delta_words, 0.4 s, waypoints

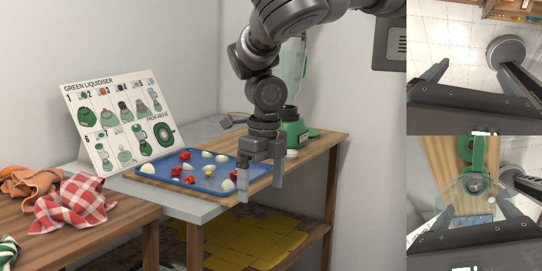R 288 216 1802, -1 100 0, 88 1 -47, 95. L 125 400 1037, -1 100 0, 68 1 74, 110. Camera 534, 0 26 96, 100 -1 0

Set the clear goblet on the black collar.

R right 1 near 6 ccw 3 tipright 1 open 10 L right 0 ccw 1
